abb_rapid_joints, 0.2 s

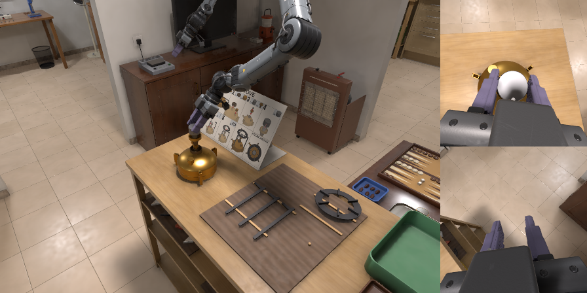R joints 17 68 -70 121 7 -54 81, 412 -302 312, 64 -6 -76, -9 -100 0, 36. L joints 3 60 -66 109 24 -49 73, 374 332 226, 62 14 -77, 24 -97 1, 45. Torso joints 787. Base. Camera 416 1341 854, -12 -80 -59, -99 16 -2
T_ROB_R: MoveAbsJ [17.5,68.1,-69.8,120.9,7.0,-54.4,81.3], vmax, fine, tool0;
T_ROB_R: g_MoveTo 35.6;
T_ROB_L: MoveAbsJ [3.4,60.3,-66.0,108.9,23.8,-49.4,73.1], vmax, fine, tool0;
T_ROB_L: g_MoveTo 44.6;
Set_torso [786.9];
Set_base [0.0,0.0,0.0];

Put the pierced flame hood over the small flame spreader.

T_ROB_L: MoveAbsJ [3.3,60.0,-66.1,108.1,24.0,-48.9,73.0], vmax, fine, tool0;
T_ROB_L: g_MoveTo 34.9;
